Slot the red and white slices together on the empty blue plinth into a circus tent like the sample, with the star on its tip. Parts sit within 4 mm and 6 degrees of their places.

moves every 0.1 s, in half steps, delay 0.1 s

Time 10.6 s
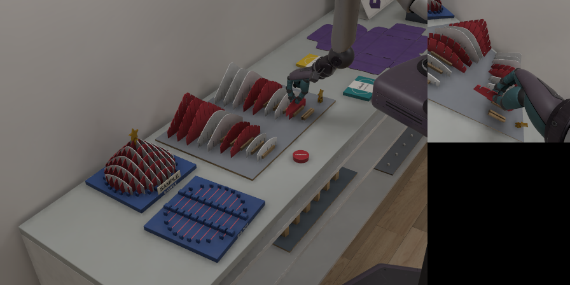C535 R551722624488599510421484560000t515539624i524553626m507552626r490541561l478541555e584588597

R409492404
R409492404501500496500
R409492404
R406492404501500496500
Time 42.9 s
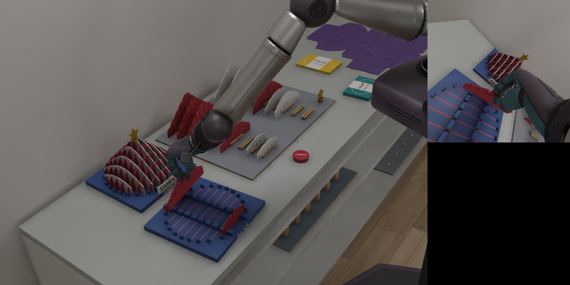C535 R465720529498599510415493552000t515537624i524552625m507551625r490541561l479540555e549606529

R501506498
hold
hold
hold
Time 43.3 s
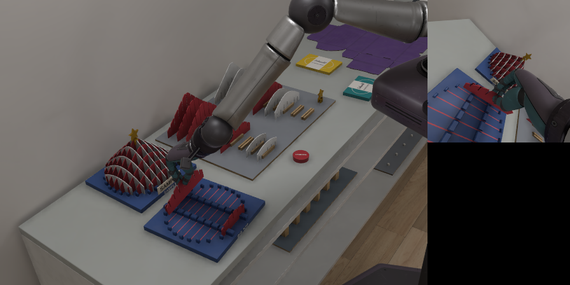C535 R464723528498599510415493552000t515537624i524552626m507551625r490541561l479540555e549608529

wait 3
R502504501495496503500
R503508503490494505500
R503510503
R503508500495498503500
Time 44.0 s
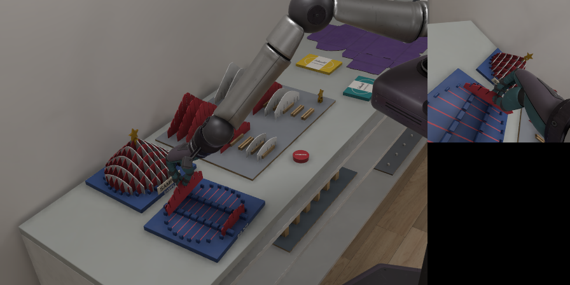C535 R464724528496600508414493550000t515537624i524552626m507551625r490541561l479540555e549608529

R501510498
R501514498
R501514496
R500514494
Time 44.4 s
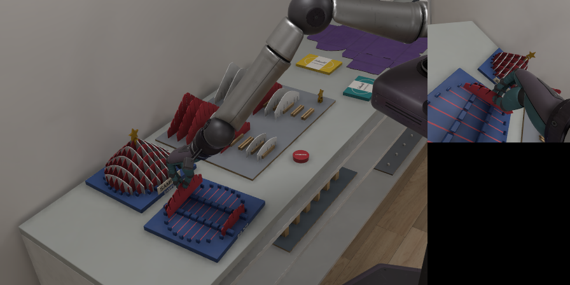C535 R464726528495600505414493550000t515537624i524552626m507551625r490541561l479540555e549609530

R499510492502500501500
R499506492
R499500489503500503500
R499498492
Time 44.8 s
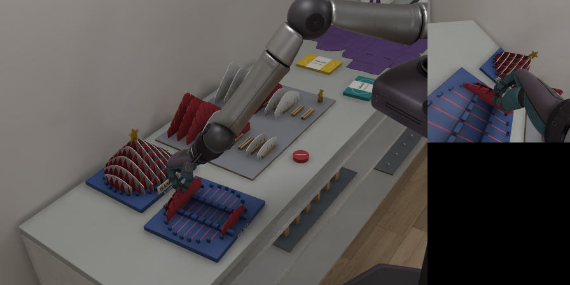C535 R463728527495600506414492550000t515537624i524552626m507551625r490541561l479540555e548612529

R504502495499500504500
R506506502495500506500
R509508505492498506500e501500490
R508508506492500506500
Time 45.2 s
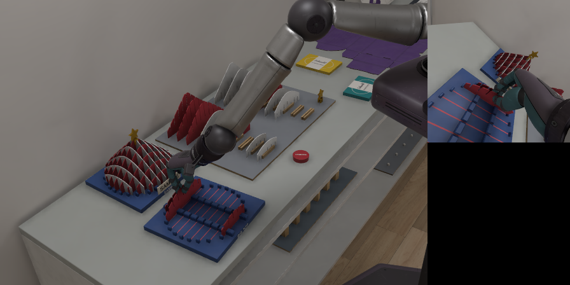C535 R463729527492600505414491550000t515537624i524552626m507551625r490541561l479540555e548612527

hold
hold
hold
hold
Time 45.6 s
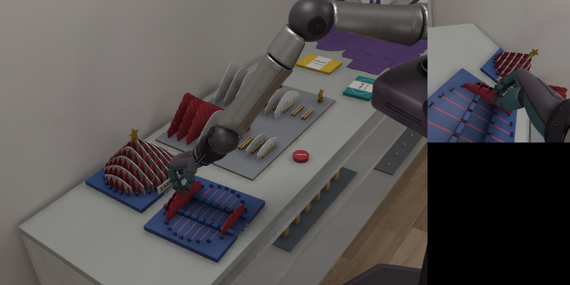C535 R464730527490599502414490550000t515537624i524552626m507551625r490541561l479540555e548612526

Rt501502500m500499500
Rt501500500i500499500m500499500
Rt500498500i500502500m500502500
Rt500496500i500505500m500505500
Rt500492500i500512500m500512500r500500501l500500501
Rt500494500i500510500m500510500r500500502l500500502
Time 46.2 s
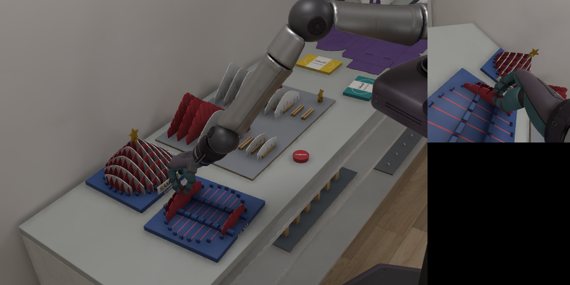C535 R464730527490600502414491550006t515534624i524555625m507554625r490541561l479540555e548612526

Rt500498500i500506500
R504498501i500501500r500500502l500500502
Rr500500502
hold
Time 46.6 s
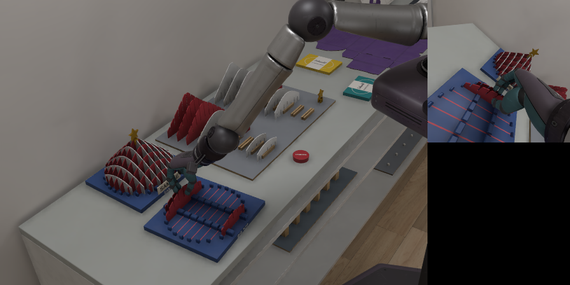C535 R464730527490600502414490550017t515530624i524563626m507563625r490541563l479540558e548612526

Rr500500502l500499501
R503496500
R503490500r500499501
R503480500l501500501
R505462504
R506442508
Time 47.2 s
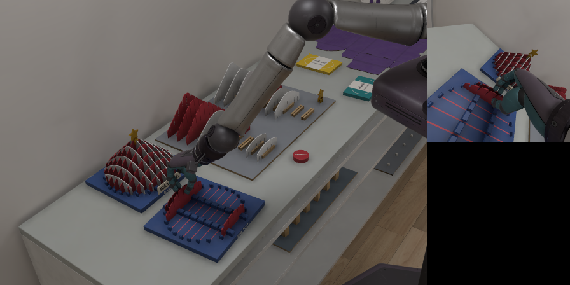C535 R464729527490599502414490550017t515531624i524563626m507563625r490540566l479539559e549611526

R515428523
R523428541502502501500
R538440567e521434515
R550456590502504501500
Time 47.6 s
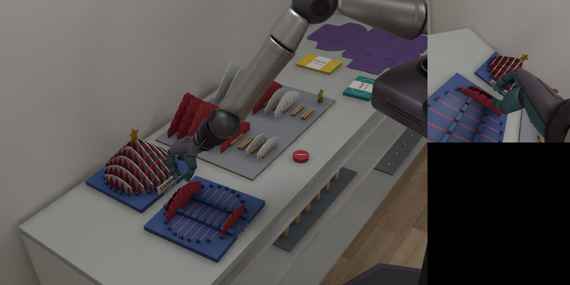C535 R465720529490599502414490550017t515531624i524563626m507563625r491540566l479539560e551601529

R558474607503506500500
R562492619504506501500
R564506623503506503500
R565514624503506503500
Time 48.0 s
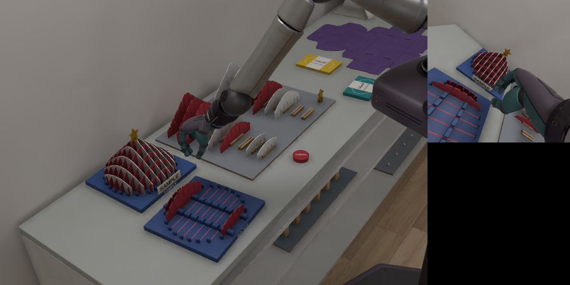C535 R472713545489599504415489552017t515531624i524563626m507563625r491540566l479539560e554592533

R565516624503506503500
R564518623503506503500
R565518621503506503500
R565520621502506501500
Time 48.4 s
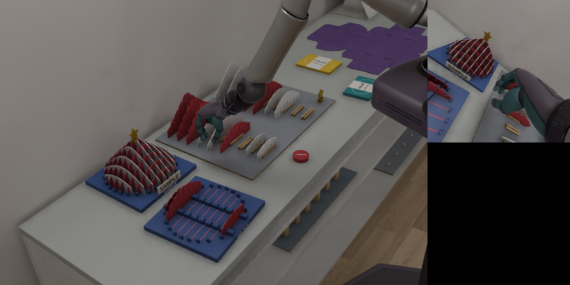C535 R484715569488599507418486555017t515531624i524563626m507563625r491540566l479539560e556590548

R563520620502506501500
R560522617503506503500
R557522606
R548522588503504503500
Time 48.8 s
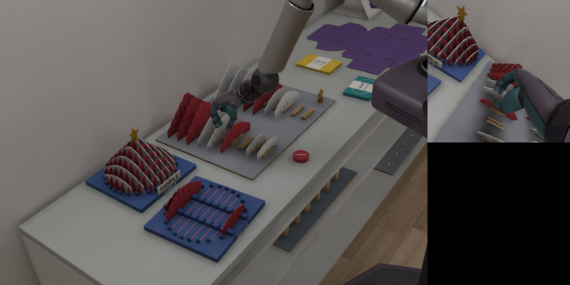C535 R493719588487599508420485558017t515531624i524563626m507563625r491540566l479539560e560591566

R538520567
R523518544
R513512524500502500500
hold
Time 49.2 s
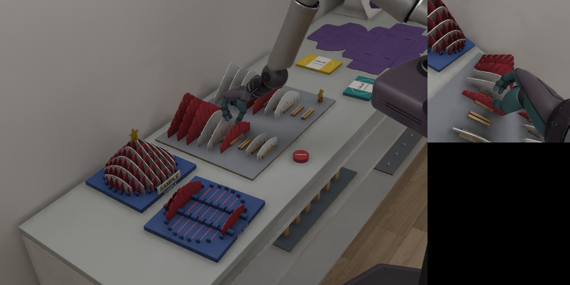C535 R501723604486599510421483559017t515531624i524563626m507563625r491540566l479539560e564595577

hold
hold
R503498500
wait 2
R503510500502500501500
R506522500
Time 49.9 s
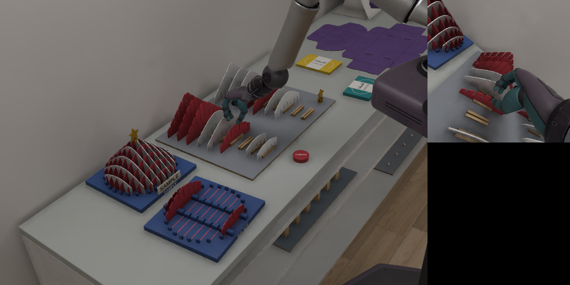C535 R502724605487599510422484560017t515531624i524563626m507563625r491540566l479539560e564596578

R506530500
R503532500
R501526498
R503520500
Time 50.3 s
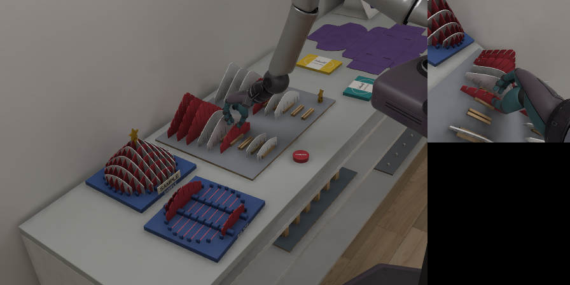C535 R502729605486599510422483560017t515531624i524563626m507563625r491540566l479539560e563600580

R503510500
R503504500
hold
Rt500505500i500494500m499495500
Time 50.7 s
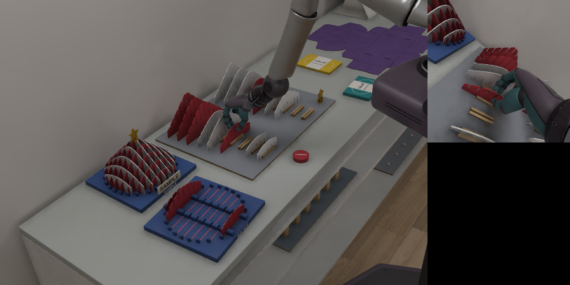C535 R502732605486599510422483560017t515531624i524563626m507563625r491540566l479539560e562602580

hold
Rt500505500i500494500m500495500
Rt500504500i500494500m500495500
Rt500504500i500494500m500495500
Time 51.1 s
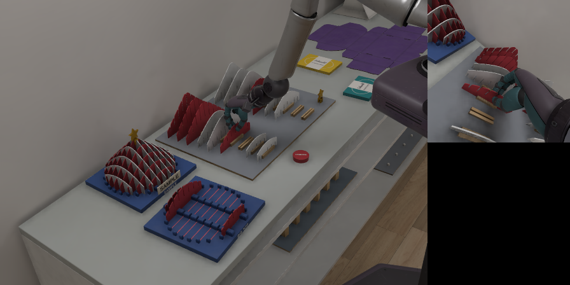C535 R502732605486599510422483560008t515535624i524558626m506559625r491540566l479539560e562603580

Rt500504500i500495499m500495500
R503496500t500504500m500495500
R503490500t500503499i499497499m500499499
R503482500t500505498r500500498l500500498
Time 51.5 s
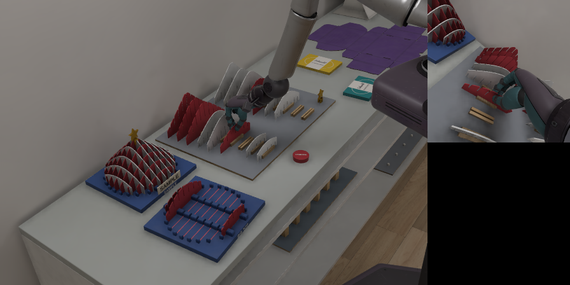C535 R502732605486599510422483560000t515538625i525552626m506553626r491540566l479539560e562602580

R503476500r500500497e507482501
R503472500t500504498m500499499l500500497e508478499
R503472500r499500497e507478498
R503476500e505482497
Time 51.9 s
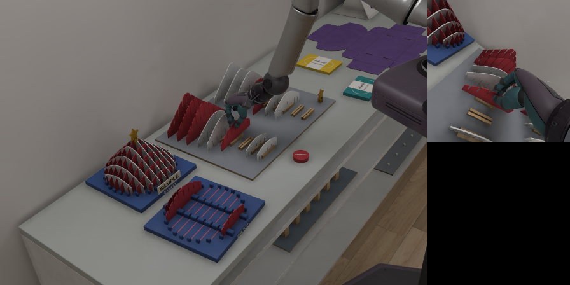C535 R502728605486599510422483560000t515539624i524552626m506554625r491540563l479539557e563600580

Rt501504499r500501498l500501499
hold
R503496500
hold
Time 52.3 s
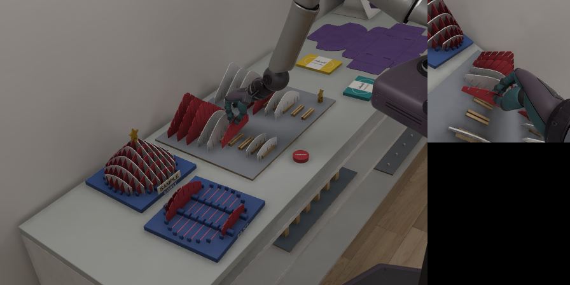C535 R502726605486599510422483560000t515538624i524552626m506553625r490541561l479540555e564597580

hold
R503488500
R503474497
R502450494
R500430487
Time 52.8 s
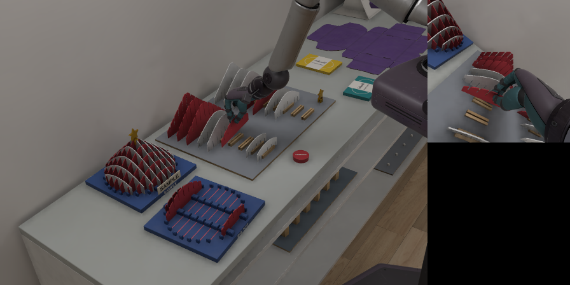C535 R502725605486599510422483560000t515538624i524552626m506553625r490541561l479540555e564596579

R499424470501500498500
R497428448500498497500
R494446418
R492462396500500497500
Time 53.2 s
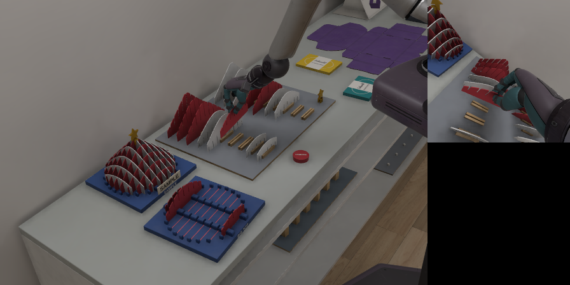C535 R502712601487599511421483560000t515538624i524552626m506553625r490541561l479540555e566585572

R490482376500500494500
R491498366
R491510363500498494500
R491518363500498494500
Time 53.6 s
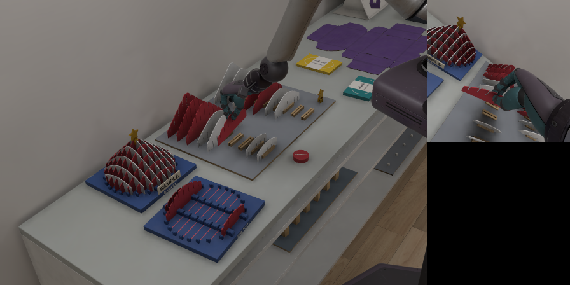C535 R500708581489599510421485559000t515538624i524552626m506553625r490541561l479540555e563580556

R491520363
R491522363501500496500e483520406
R491522363502500494500e485524413
R491522363501500493500e488526419
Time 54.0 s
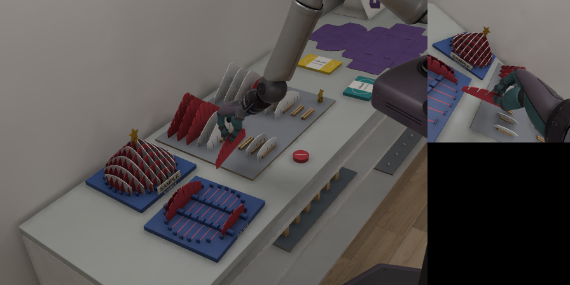C535 R498712558492599510420487559000t515538624i524552626m506553625r490541561l479540555e559582539

R489522362500498494500
R491522363
R491524366500498497500
R492524374500500494500
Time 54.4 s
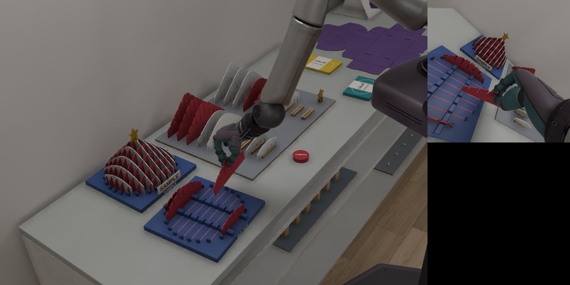C535 R495716534495599510419490558000t515538624i524552626m506553625r490541561l479540555e558587526

R493526391
R494524411
R497522439
R498516462
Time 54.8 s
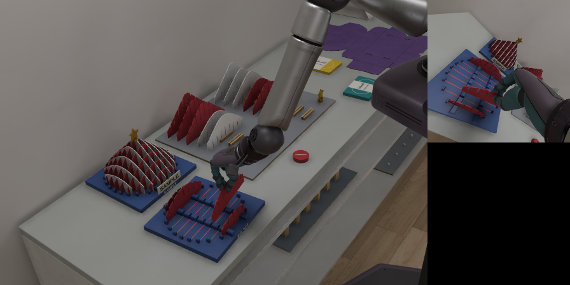C535 R494720516497599510419492558000t515538624i524552626m506553625r490541561l479540555e556593518

R501510483
R502504494
hold
hold
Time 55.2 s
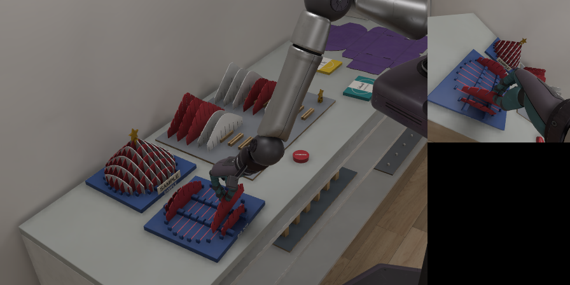C535 R494723509498599510419492558000t515538624i524552626m506553625r490541561l479540555e555596515

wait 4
R499504502496504502500
R497508503495508503500
R497510503495506503500
R500510500
